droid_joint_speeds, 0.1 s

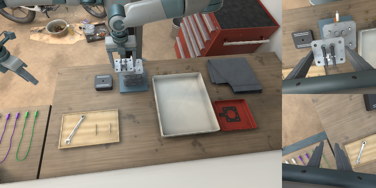R joints 126 66 -115 94 -76 97 -123, 559 -510 227, 0 0 -100, 52 85 0, 33. L joints 116 9 -99 101 -67 81 -93, 508 -66 220, 1 -1 -100, 1 100 -1, 96. Torso joints 671. Base. Camera 973 -44 813, -43 7 -90, 12 99 2

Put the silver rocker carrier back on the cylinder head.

[0.00, 0.00, 0.00, -0.01, 0.00, 0.00, -0.01, 0.74, -0.05, 0.11, -0.03, 0.23, -0.10, -0.07, 0.11, 0.38, 0.000, 0.000, 0.000, 0.00]
